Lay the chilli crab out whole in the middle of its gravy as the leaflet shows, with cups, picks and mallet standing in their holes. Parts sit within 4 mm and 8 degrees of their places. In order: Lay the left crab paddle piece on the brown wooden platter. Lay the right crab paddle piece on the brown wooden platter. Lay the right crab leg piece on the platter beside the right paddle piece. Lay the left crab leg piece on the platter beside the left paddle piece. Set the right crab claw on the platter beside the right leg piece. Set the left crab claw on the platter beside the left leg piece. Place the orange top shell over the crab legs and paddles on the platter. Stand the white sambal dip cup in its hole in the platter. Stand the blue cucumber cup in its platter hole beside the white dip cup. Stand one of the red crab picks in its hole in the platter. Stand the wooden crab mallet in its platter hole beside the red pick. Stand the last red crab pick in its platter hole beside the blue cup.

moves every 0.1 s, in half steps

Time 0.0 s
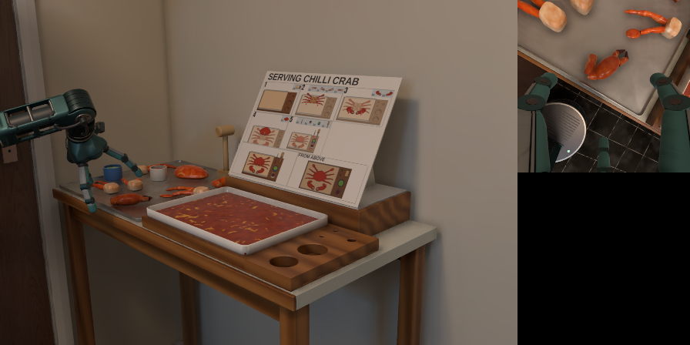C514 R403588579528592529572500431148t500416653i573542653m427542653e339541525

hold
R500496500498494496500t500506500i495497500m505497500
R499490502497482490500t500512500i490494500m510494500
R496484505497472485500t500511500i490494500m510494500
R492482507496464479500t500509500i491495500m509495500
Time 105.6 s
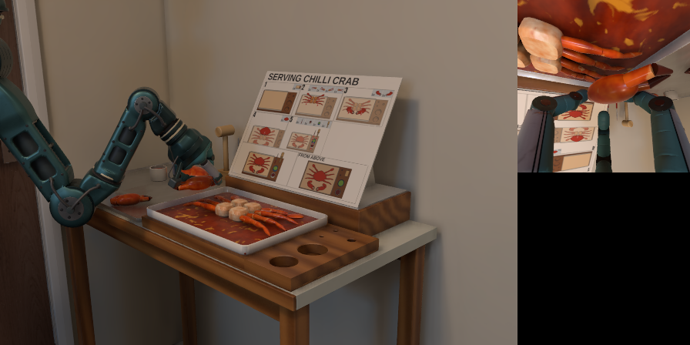C514 R468578566530568567433465566040t500466652i530517652m486508647e399584533

R551496391496550501500
R551500391496550501500
R550502393497550500500
R549504396497548500500
R544508408497542500500
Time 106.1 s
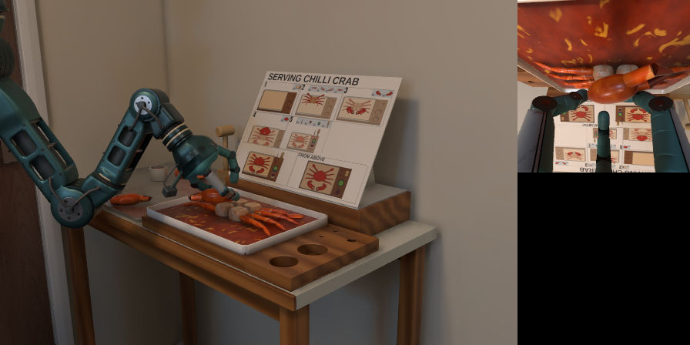C514 R482577535557569544471467590040t500466652i530517652m486508647e403582526

R538514422498538501500
R526520448498528501500
R513524473498518501500
R505518490497510500500
hold
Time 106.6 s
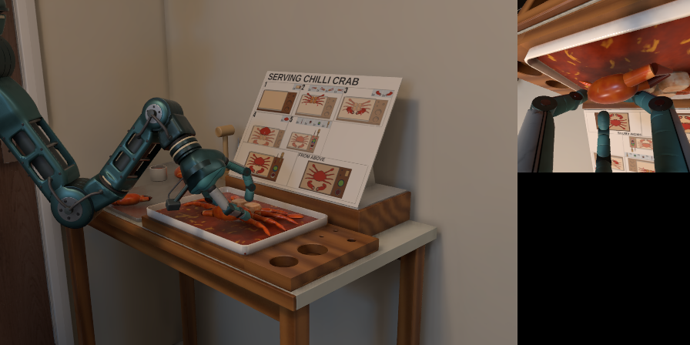C514 R490583519566570527496468595040t500466652i530517652m486508647e403582525

hold
R498498501i484489494
R497500500
R494512500503500503500
R493522498504500505500
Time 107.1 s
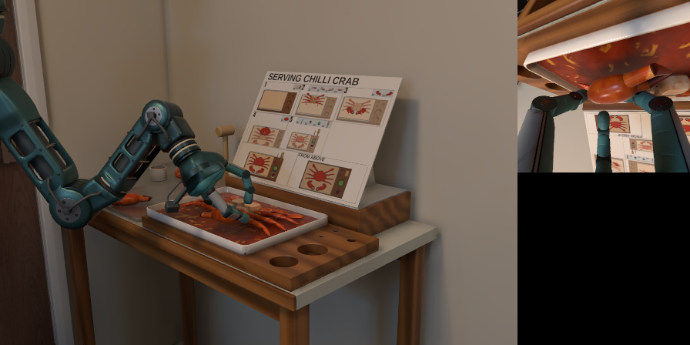C514 R489585519565571527497467594040t500466652i530517652m486508647e403582525

R495526497i484489494
R497526500i484489494
R498522501i484489494
R500514500i484489494
R500508500i484489494
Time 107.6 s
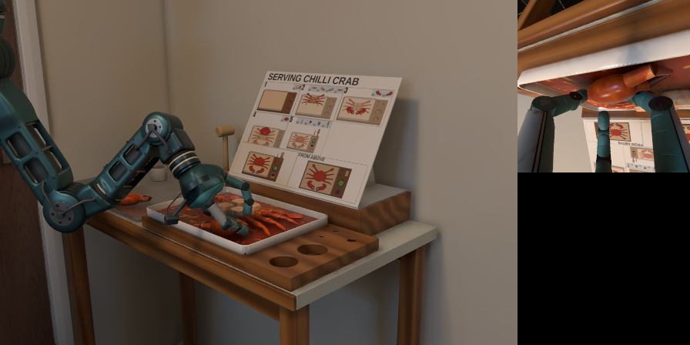C514 R488590519565571527497467594040t500466652i530517652m486508647e399584525

Ri484489494
Ri484489494
Ri484489494
Rt500511496i488492496
Rt500504499i496497499
Rt500499500i501500500
Rt500499500m499501500
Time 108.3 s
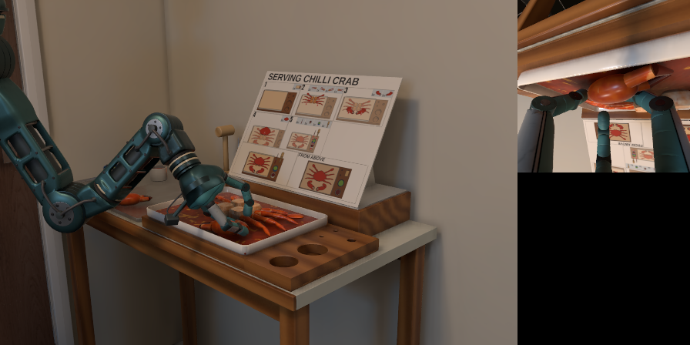C514 R488591519565571527497467594042t500465652i531518652m486508647e399584525

Rt500498500i501501500m498501500
Rt500498500i501501500m497502501
Rt500495500i505503500m492505502
Rt500494500m485509504
Rt500497500i503502500m485509504
Ri499500500m488507503
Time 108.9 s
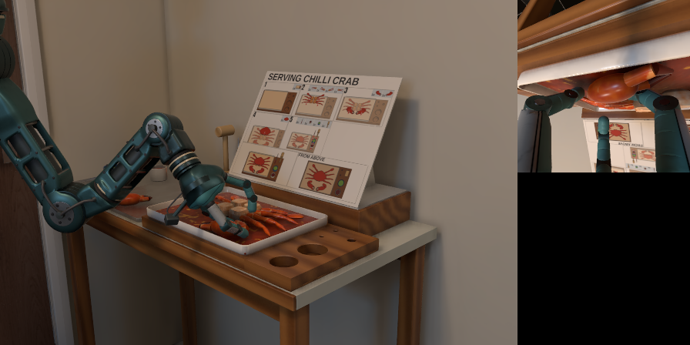C514 R488590519565571527497467594061t500458652i536521652m472516650e399584525

Rt500501500m493504502
hold
R500496500
R500482500
R500468500
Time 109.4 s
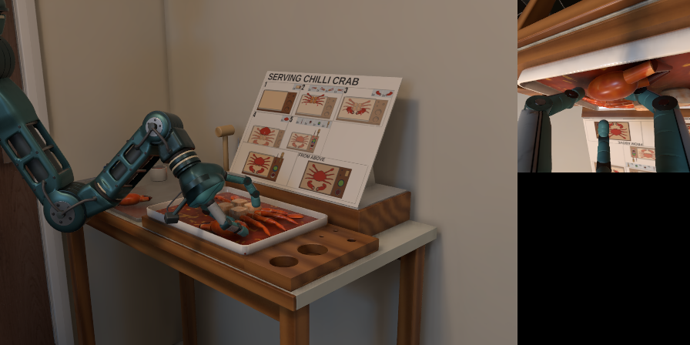C514 R488589519565571527497467594064t500459652i535520652m465520652e400584525

R500462500
R500460500
R500476500
R500492500
hold
hold
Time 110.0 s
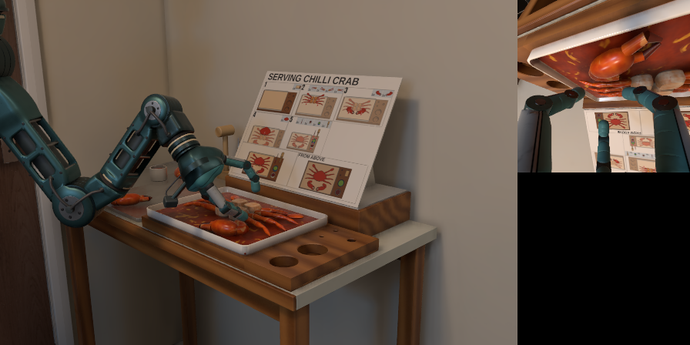C514 R488581519565571527497467594064t500459652i535520652m465520652e404581524

R500496500
R500486500e500486500
R500470500e498468501
R500456500e500458500
R498448501e506454500
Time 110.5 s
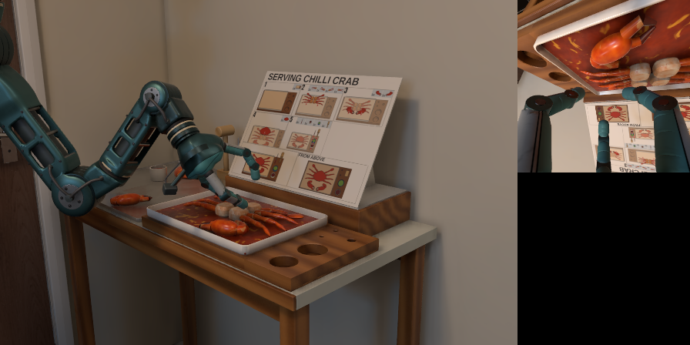C514 R488574519565571527497467594064t500459652i535520652m465520652e405575524

R498450501e506456500
R500458500e500460500
R500462500e500460500
R500462500e500460500
R500460500e500460500
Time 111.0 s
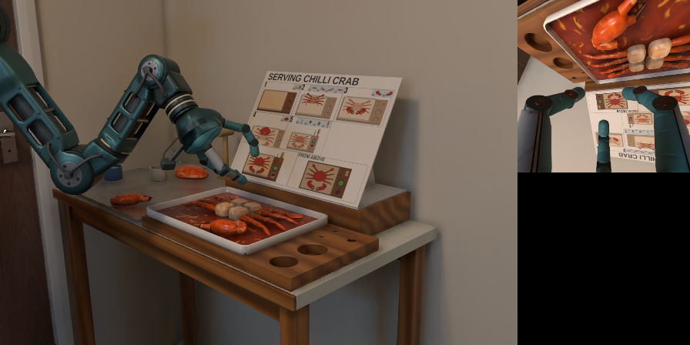C514 R488562519565571527497467594064t500459652i535520652m465520652e405563524

R500462500e500460500
R500468500e494464500
R500484500e490474501
Re494490500
hold
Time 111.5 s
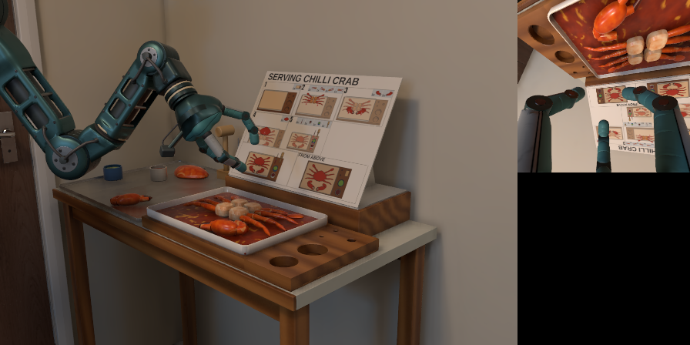C514 R488557519564571527497467594064t500459652i535520652m465520652e404556524

hold
hold
R498496501502500499500i501500500m499501500
R486492512512502495500t500494500i506503500m494504500
R471490525523504493500t500491500i508505500m491505500
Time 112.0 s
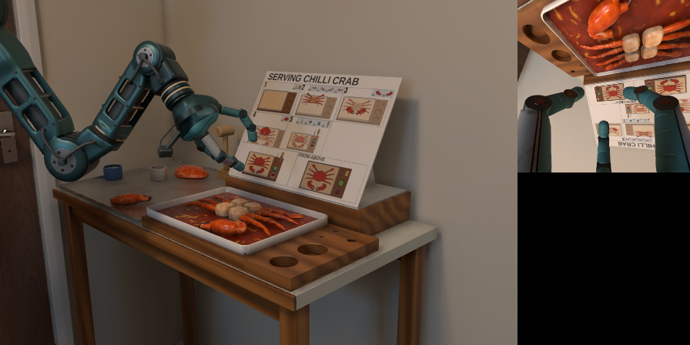C514 R487555521567568531497461592071t500456652i538522652m462522652e403557524

R455494542533504492500m493504500
R438504560542506493500
R427512572549508495500
R424518574551508501500
R424520574551508506500
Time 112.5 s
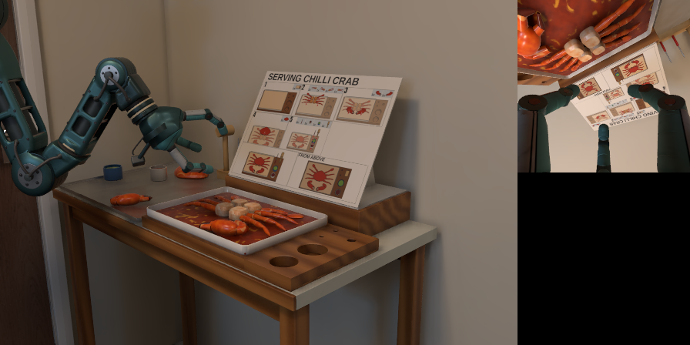C514 R469557539572548550501427568083t500450652i543525652m457525652e385564526

R424522574552510511500
R427524572550512515500
R429524570548512519500
R429524570545512524500
R432524571543514528500
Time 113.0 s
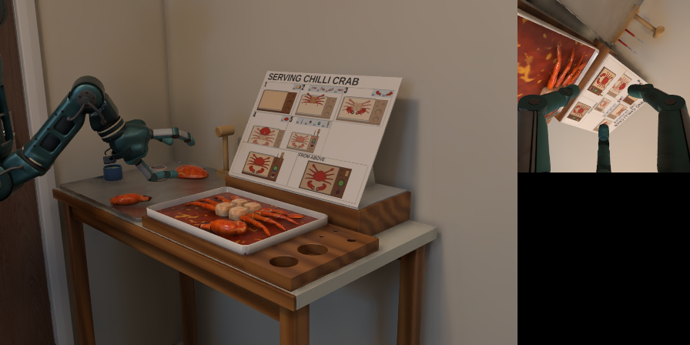C514 R451563558573535559519407532083t500450652i543525652m457525652e361568528

R433526569539514532500
R432526568536514535500
R432526568531514539500
R433526569528512542500
R435528568525512544500
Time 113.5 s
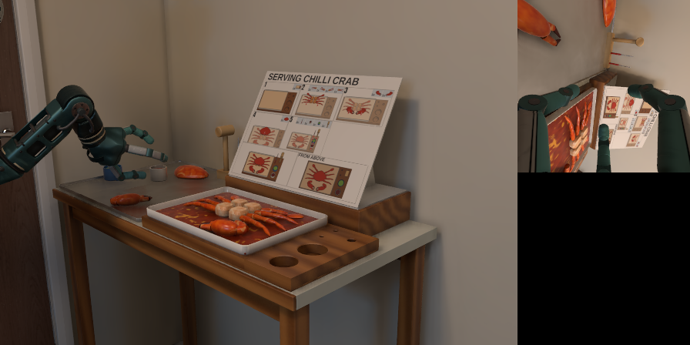C514 R430571579568541560556417493083t500450652i543525652m457525652e348567524

R435530568522514547500
R437532568518514548500
R440534566512512548500
R448532556508508543500
R462532544506508537500
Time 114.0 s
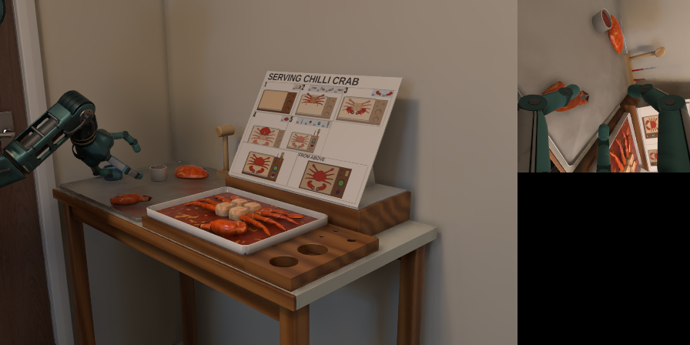C514 R414580596554559559583449475083t500450652i543525652m457525652e350567521

R477532528504506529500
R491528514502502517500
R498516504501500507500
hold
hold
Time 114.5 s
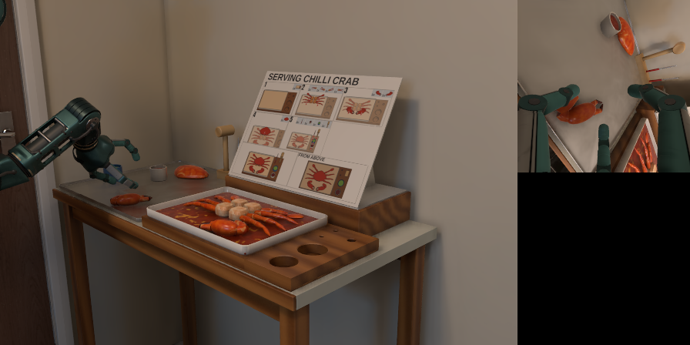C514 R411585599549564559587459472083t500450652i543525652m457525652e352567521

R500520500
R500540500501498502500
R500542500
R499538498
R499530498
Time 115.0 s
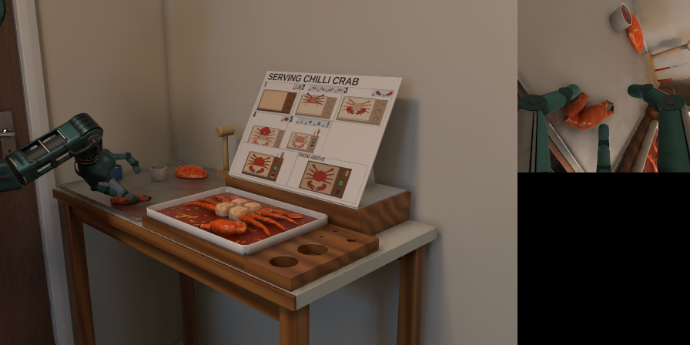C514 R411595599548564560588460473083t500450652i543525652m457525652e349567520

R500522500
R500512500
hold
hold
Rt500506500i495497500m505497500
Rt500511500i490494500m510494500
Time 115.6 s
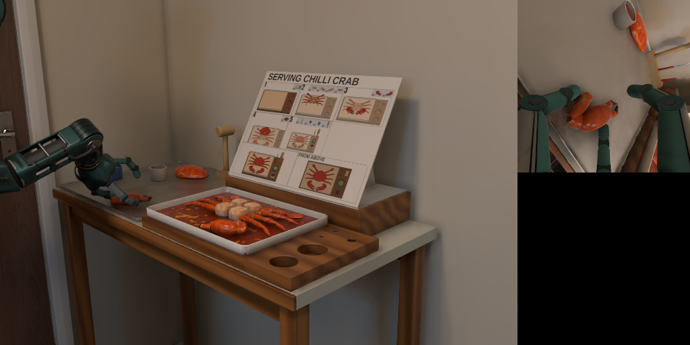C514 R411597599548564560588460473077t500453652i541524652m459523652e349567519

Rt500512500i490494500m510494500
Rt500502499i496498499m504498499
Rt500506498i494496498m510494497
Rt500511497i489493496m516491495
Rt500513497
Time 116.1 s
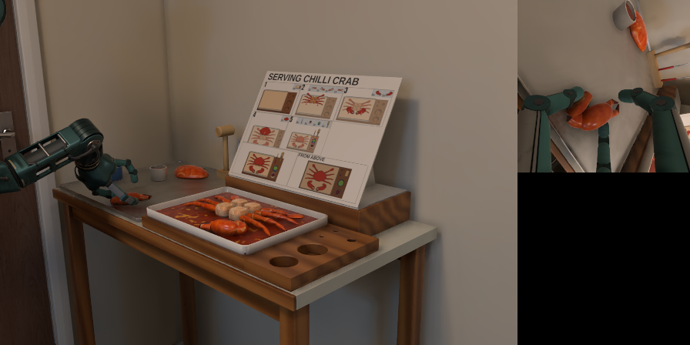C514 R411597599548564560588460473061t500457652i527516650m464521652e349567519

Rt500516497i489494497m518490496
R500494500t500517497
R500486500
R500474500t500515497m519489495
R500466500
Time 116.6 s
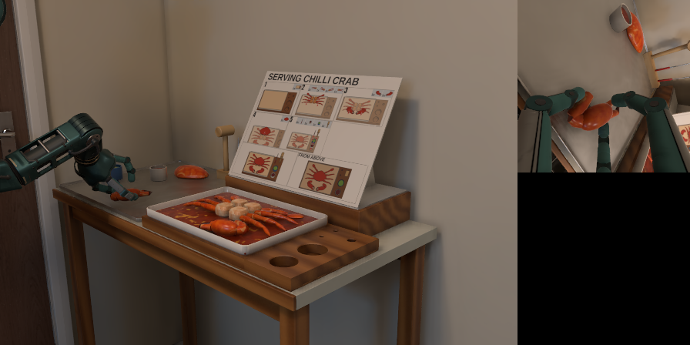C514 R411593599548564560588460473054t500459652i519511648m463521652e349567519

R500464500
R500468500
R500478500
R501490502
hold
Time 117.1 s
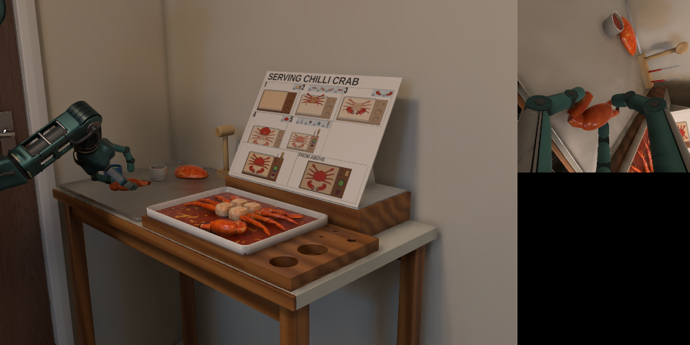C514 R411587599548564560588460473054t500459653i519511648m463521652e351567521

hold
hold
R504496499500510500500
R507492499500522500500
R510494502500530500500
R514498501500532503500
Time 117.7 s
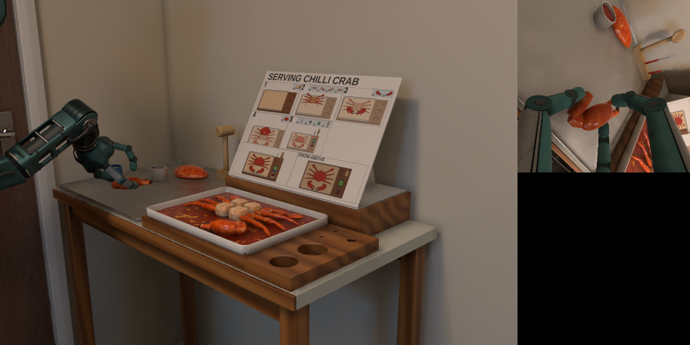C514 R413586599554564554584460464054t500459653i519511648m463521652e351567520

R517498501500534503500
R518498503500536500500
R517500501502536499500
R517500501501534502500
R515500502501534502500
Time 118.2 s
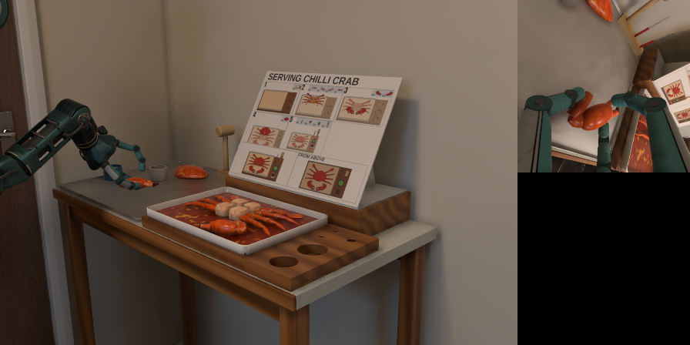C514 R418586598569565531566461435054t500459653i519511648m463521652e354567520

R515502502500534500500
R517504501500536500500
R518502503503536500500
R518502503503534500500
R518504503501534502500
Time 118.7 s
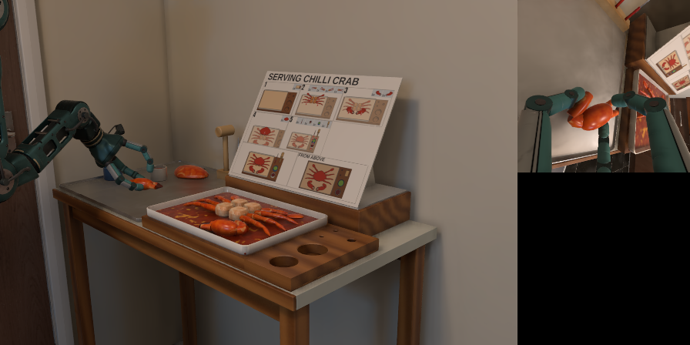C514 R424587598576565508541462417054t500459653i519511648m463521652e359568525

R515506502500532500500
R513506502500530500500
R510510502500522500500
R506514500500514500500
R502510499
